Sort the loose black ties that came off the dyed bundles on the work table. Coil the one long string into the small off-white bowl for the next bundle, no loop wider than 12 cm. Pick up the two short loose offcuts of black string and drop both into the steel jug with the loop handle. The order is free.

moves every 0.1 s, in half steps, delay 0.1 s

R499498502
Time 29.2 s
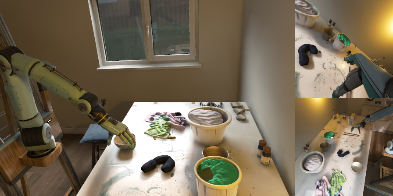C523 R462642460500600500598500481096t515488623i521606624m504606625r487607622l472604602e354542481

Rm500498500
Ri498500500m500481499r500489501l500498501
Ri496500500m500456485r500458494l502476507
Ri495500500m502445462r502437467l506446496
Rm502459456r503450448l507439468
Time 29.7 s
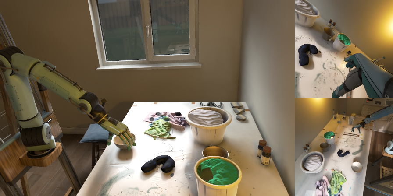C523 R462642460500600500598500481080t515488623i517606624m504561609r488562613l474576609e354542481

Ri498500500m502483469l505462455
Rl501489465
Rm500499494l500500486
Ri499500500m500500496r500500495l500501494
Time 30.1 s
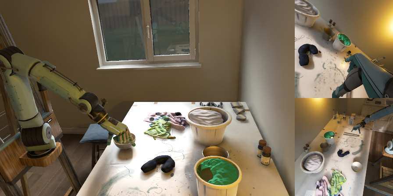C523 R462642460500600500598500481072t515488623i515605624m506544577r490540571l478538563e354542481

R496512512500496500500t500503501i500496501
R494536533500492500500t500507501i500493501
R493566556500486497500t500510501i500491501
R491586572500482497500t500511500i500490500
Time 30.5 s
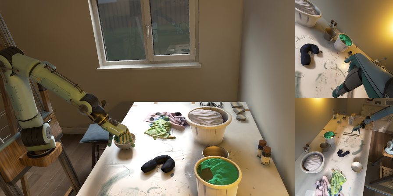C523 R462647464500600500599500484061t515495624i515598625m506544575r490540566l478539560e356542480

R489594578500482497500t500509499i500490496
R489590578501482498500t500509494i500490491
R490586574500482497500t500510488i500490487
R490586574500482497500t501511484i501491486
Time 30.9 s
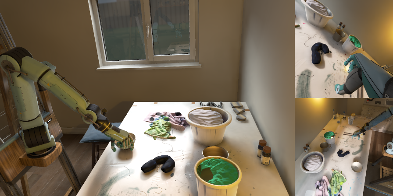C523 R460663477501600500600499495040t516508619i515583616m506544575r490540566l478539560e365544480

R490590576500482497500t501510488i501491491
R490596584500480497500t500509493i501491496e592526508
R490602584500478497500t500510498i500495500e602536501
R488610580500478497500t500505499i500495500e612548493
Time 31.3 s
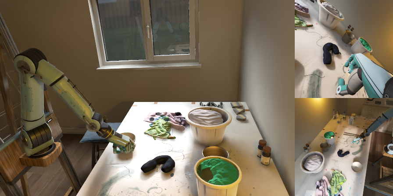C523 R459679490503600500600497507022t516521607i517572608m506544575r490540566l478539560e380548482

R489616571500478497500i501495500e622560490
R491618557500482497500e625572485
R493616541500488500500t500501500e623580481
R496604524500494500500t501503500e608578483
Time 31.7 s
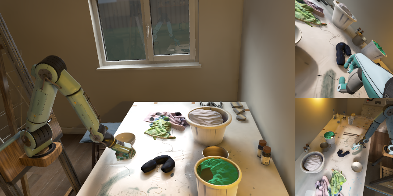C523 R458697500504600501598496517017t516523606i518567608m506544575r490540566l478539560e395556480

R496586512t501504500
R499556504t500501500i500498500m500500499l500500499
Ri500499500
hold
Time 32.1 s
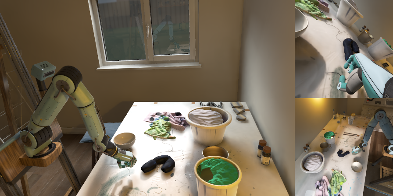C523 R458711502504600501598496519014t517526606i518566608m506544574r490540566l478539560e411568478

R497498500t500501500m500500501
R497498500
hold
hold
hold
R497496500
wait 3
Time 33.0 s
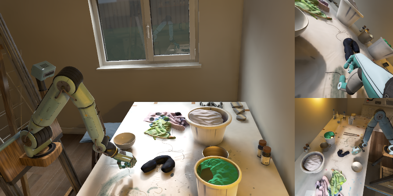C523 R458711502504600501598496519013t517527606i518566608m506544575r490540566l478539559e412569477

R499498502t501501500i500499500
R500502500t501504500i500497500
R500506500t500502499i500498499m500500499r500501499
R501510498t499500500i500499500m500500499r500501500
R501510498t500499500
R500510500t500501500i500498500r500500499
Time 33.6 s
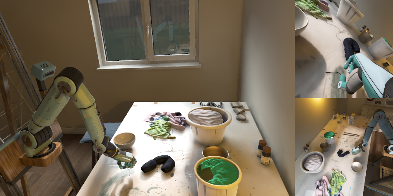C523 R458712502504600501598496519010t517529606i518564607m506544574r490540566l478539559e413570477

R500510500t501500500i500499500m500500501r500499500
R497510500
R497510500t500503499i500497499m500500499r500500499l501500499
R497510500t500501500i499500500m500501500r500501500l501500500
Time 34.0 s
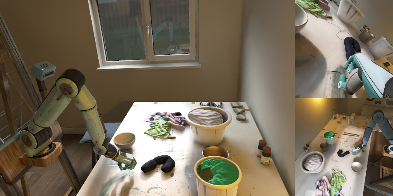C523 R458715502504600501598496519009t518529606i518564608m506543574r490540566l478539559e415572476

R499510502t500502499i501498499m500500499r500501500
R500510500t500500501i500501501m500500501r500500501l500500501
R500508500
R498510499
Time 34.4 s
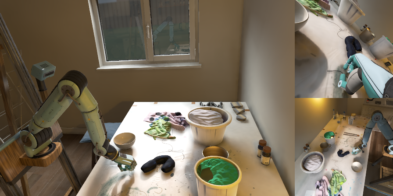C523 R458717502504600501598496519007t518531606i518563608m506543574r490540566l479539559e417574476

R497510500
R497510500
R499508502
R499508502
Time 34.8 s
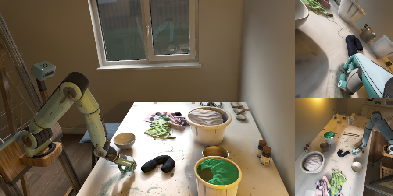C523 R458719502504600501598496519007t518531607i518563608m506543574r490540566l479539560e419576476

R499510502
R499498502
hold
hold
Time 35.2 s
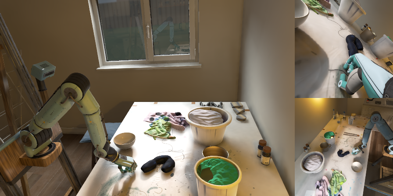C523 R458719502504600501598496519007t518531606i518563608m506543574r490540566l479539560e419576476

R497498500
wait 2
Rt500502500i500497499
R500500500t500505500i501495500
Ri501495500
R500500500i501495500
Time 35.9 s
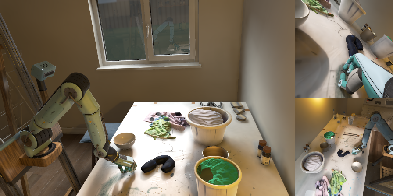C523 R458719502504600501598496519003t518534606i518560608m506543574r490540566l479539560e419576476

Ri500495500
R497502500t500501500i500495500
Rt500501500i500495500
Rt500502500
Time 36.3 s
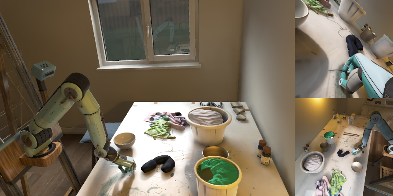C523 R458719502504600501598496519000t518537606i519554608m506543574r490540566l479539560e419576476

Rt500503500i500497500
Rt500504500
hold
Rt500504500
Rt500500499
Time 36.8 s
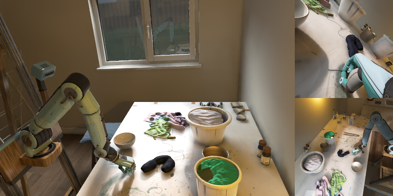C523 R458719502504600501598496519000t518540606i519552608m506543574r490540566l479539560e419576476

Rt501502498i501496498m500500498r500500498l500501498
Rt501503498m500500497r500500497l501500497
Rt500503499m500500497l501500497
Rm500500497r500500497l501500498
Rm500500497r500500497l500500498
Rm500500497l500500498
Rm500500497r500500497l500500498
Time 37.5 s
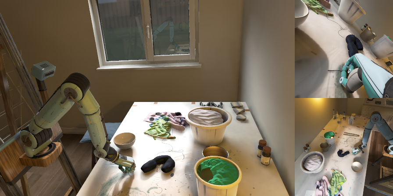C523 R458719502504600501598496519000t518540606i520551607m506543569r491540561l479539555e419576476

R499496502m500500497l500501498
R499492502r499501498
R497482500m500501498l500501499
R497462500l500501499
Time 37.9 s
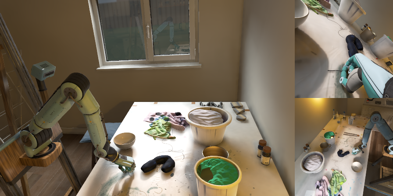C523 R458719502504600501598496519000t518540606i520551607m506544566r490540559l479540553e418575476

R497442500r500501499
R499426502
R499426502r500501499
R499446502r500501499
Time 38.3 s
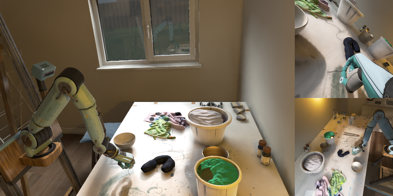C523 R458711502504600501598496519000t518540606i520551607m506544565r490541558l478541552e412568478

hold
hold
hold
hold
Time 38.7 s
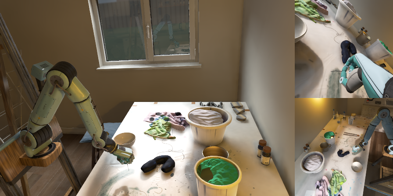C523 R458705502504600501598496519000t518540606i520551607m506545565r490542557l478541552e406563479

hold
hold
hold
hold
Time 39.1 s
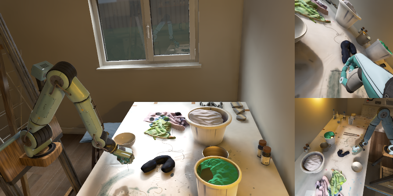C523 R458705502504600501598496519000t518540606i520551607m506545565r490542557l478541552e406563479

hold
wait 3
R503494500
R521480498501500498500
R544460497501502496500
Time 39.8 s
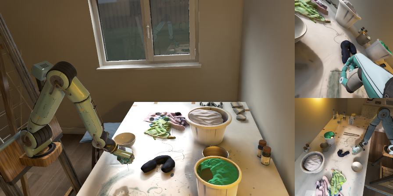C523 R459704502504600501598496519000t518540606i520551607m506545565r490542557l478541552e405563479

R571440496501502491500
R587428495501504491500
R598422493502504490500
R602420494502504490500
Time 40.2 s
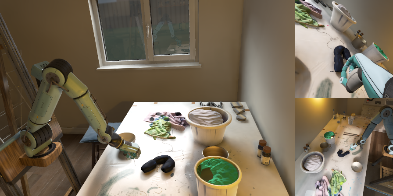C523 R472693501509600502598491517000t518540606i520551607m506545565r490542557l478541552e401559480

R608426495501502488500
R612434493501504488500
R617446494501504488500
R622456493501504488500
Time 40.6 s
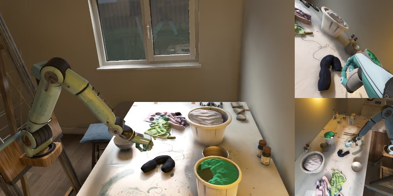C523 R492682499515599502598485515000t518540606i520551607m506545565r490542557l478541552e401559481

R625468493501504488500
R628478492501504488500
R628488492502504487500
R629494493502502487500
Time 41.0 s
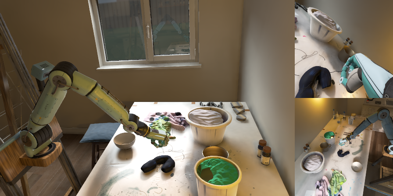C523 R514677498521598503597479513000t518540606i520551607m506545565r490542557l478541552e410566481

R629500493501502488500
R629500493501504488500
R628500492501504488500
R628500495502504487500
